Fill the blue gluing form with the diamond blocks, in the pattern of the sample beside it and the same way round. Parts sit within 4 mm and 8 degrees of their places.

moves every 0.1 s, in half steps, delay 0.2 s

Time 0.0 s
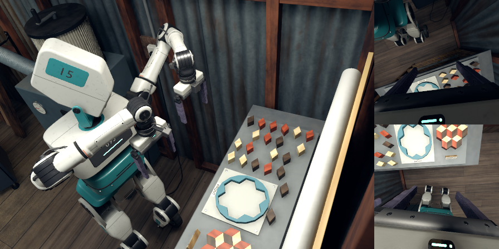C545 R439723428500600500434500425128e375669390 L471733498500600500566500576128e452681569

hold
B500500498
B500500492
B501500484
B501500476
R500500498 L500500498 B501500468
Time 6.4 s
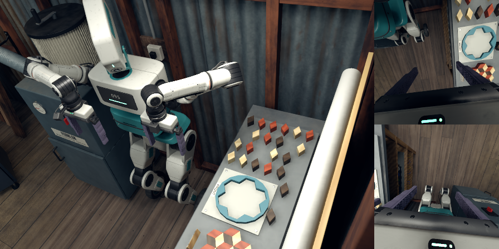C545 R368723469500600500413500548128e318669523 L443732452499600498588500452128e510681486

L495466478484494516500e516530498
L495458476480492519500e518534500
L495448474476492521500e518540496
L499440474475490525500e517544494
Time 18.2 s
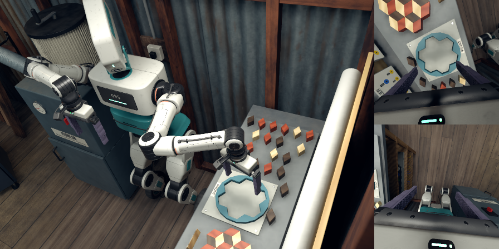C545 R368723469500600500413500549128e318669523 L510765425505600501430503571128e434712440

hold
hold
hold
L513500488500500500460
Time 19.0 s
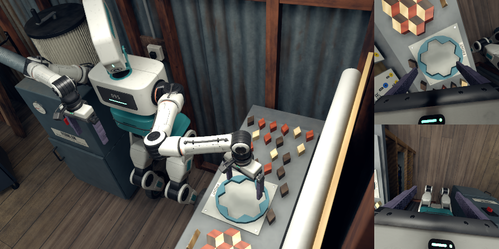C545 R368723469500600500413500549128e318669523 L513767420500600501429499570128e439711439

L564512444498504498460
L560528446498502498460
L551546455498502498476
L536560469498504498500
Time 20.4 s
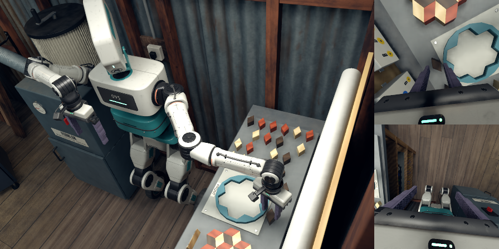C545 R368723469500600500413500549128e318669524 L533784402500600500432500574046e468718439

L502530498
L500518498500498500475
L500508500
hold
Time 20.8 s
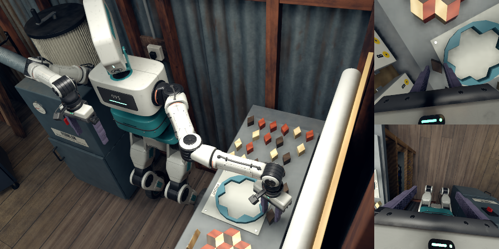C545 R368723469500600500413500548128e318669524 L533788402500600500432500574046e468720439

L500502500
hold
L500502500
hold
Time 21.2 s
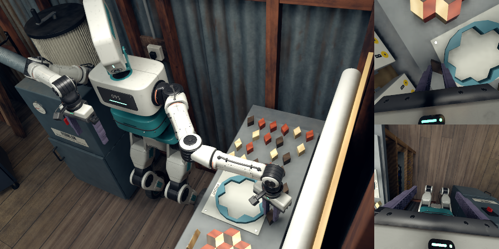C545 R368723469500600500413500549128e318669524 L533789402500600500432500573030e468721439

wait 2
L500486500
L498470500500498500500
L486452504500486500500
L472444505500474500500
L455454508500466500500
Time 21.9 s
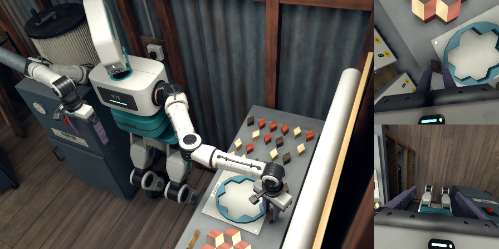C545 R368723469500600500413500549128e318669523 L533786402500600500431500573030e468720439

L441472511500462500500e429482493
L433488512500462500500e425490493
L429496513502464500500e425498497
L429500513502464502500
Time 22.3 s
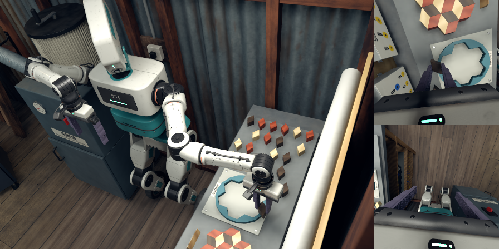C545 R368723469500600500413500548128e318669523 L524777404500600499416501554030e457715438

L429502513502462502500
L431502515502462500500
L435504512500462500500
L451506508500464502500
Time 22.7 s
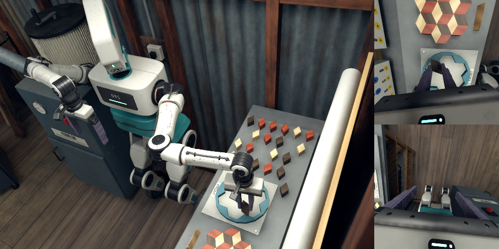C545 R368723469500600500413500549128e318669523 L506776407501600500403501524030e436716439

L472508505500470502500
L488506501500482502500
hold
L500498500
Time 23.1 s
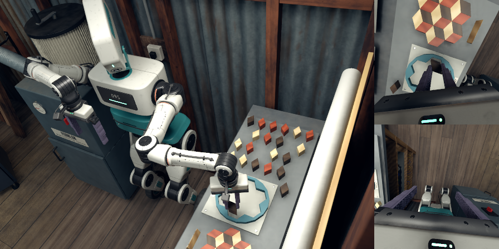C545 R368723469500600500413500549128e318669523 L498778409500600499400500501030e429717440

hold
hold
hold
L500510500
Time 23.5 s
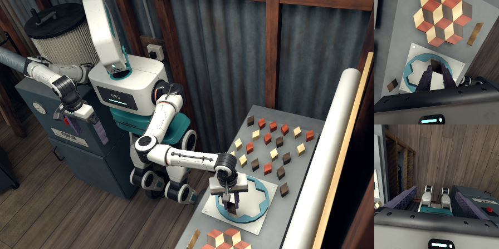C545 R368723469500600500413500548128e318669523 L497778409500600500400500498030e429717440

L500520502
L500526502
L500528500
L500528500
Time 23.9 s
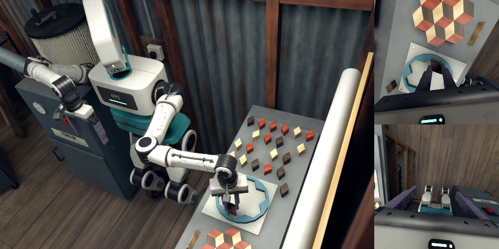C545 R368723469500600500413500548128e318669523 L497780409500600500400500498030e429718440

L500526500
L500518500e500502500
L500508500500500500510
L500502500500500498506
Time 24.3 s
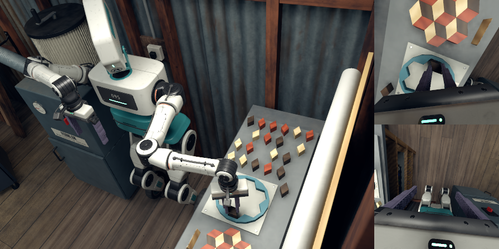C545 R368723469500600500413500548128e318669523 L497787409500600500400500498030e429721440

hold
hold
hold
hold
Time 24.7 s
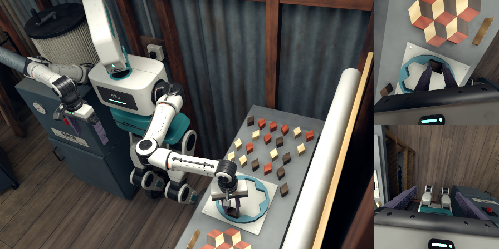C545 R368723469500600500413500549128e318669523 L497787409501600500400501498040e428721440

hold
hold
L502484504500500500510
L506470513
L513472543500498500500
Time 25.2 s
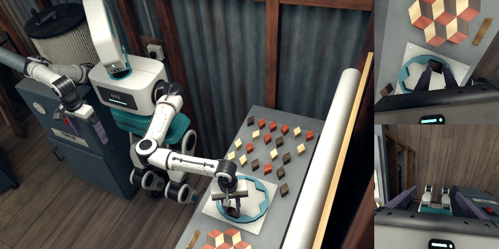C545 R368723469500600500413500549128e318669523 L497787409501600500400501499036e428721440

L519482572500496500500
L525490588500494502500
L528496593502494502500
L528500595502492500500e514496496
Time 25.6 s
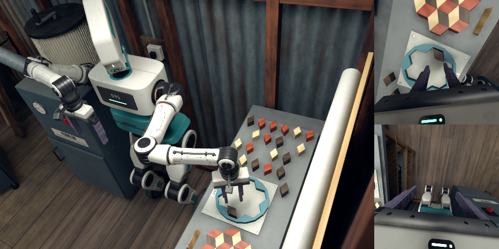C545 R368723469500600500413500549128e318669523 L501781421501600499400501496046e428719441

L526502596502492500500e518490496
L528500593502492500500e530492494
L528500593502492500500e533502492
L528500595502492500500e545500492
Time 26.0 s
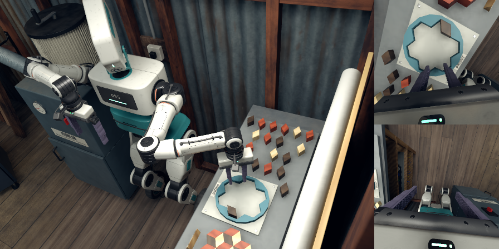C545 R368723469500600500413500549128e318669523 L507781442500600499400500491046e431717440

L528502593500492500500
L522506582500492500500
L521506568502492500500
L514510547502492500500
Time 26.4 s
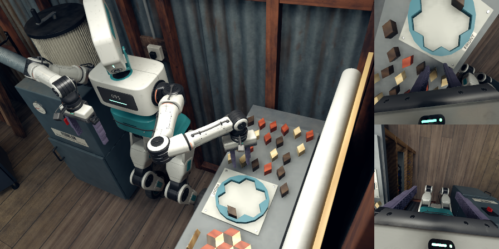C545 R368723469500600500413500549128e318669523 L513781462500600499401500484046e441717438

L507512525
L503508510
hold
L500500500
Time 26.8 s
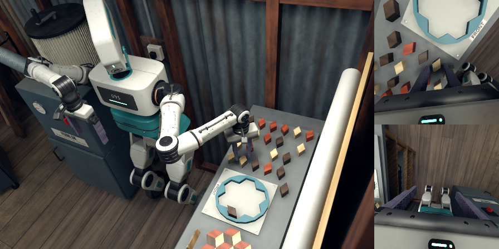C545 R368723469500600500413500549128e318669523 L516784471500600499402500480046e448717437

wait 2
L500512500
L500524500500504500500
L500524500
L500516500
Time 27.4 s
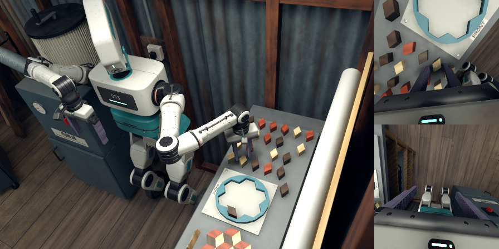C545 R368723469500600500413500549128e318669523 L516785471500600500402500480046e448718437

hold
L500502500
L500500498500500500475
L500502498
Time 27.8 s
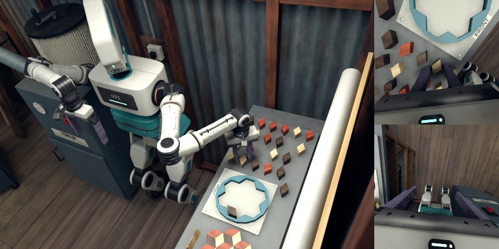C545 R368723469500600500413500549128e318669523 L516788471500600500402500482046e448719437

hold
hold
hold
hold
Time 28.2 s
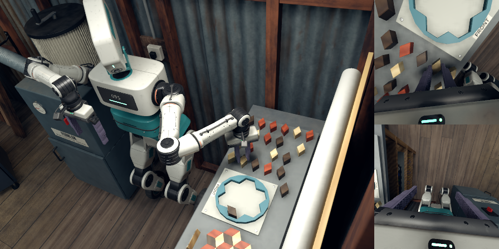C545 R368723469500600500413500549128e318669523 L516789471500600500402500482030e448719437

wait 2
L500484500
L500466498
L498452484
L496444464500502500500
L490456433500506500500
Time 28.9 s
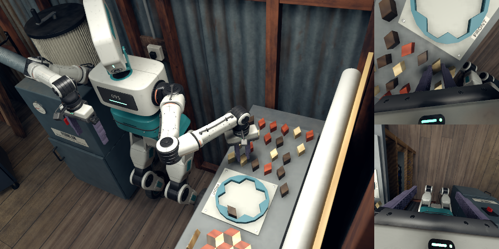C545 R368723469500600500413500549128e318669523 L516785471500600500402500482030e448718437

L484474405500506500500
L483490393500506500500
L482498391500508500500
L484500391498508500500
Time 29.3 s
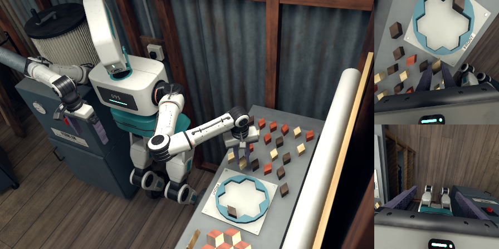C545 R368723469500600500413500549128e318669523 L513775454501600500401501486030e438716438

L484500391498508500500
L484502391498508500500
L485502395498506500500
L487504409498506500500
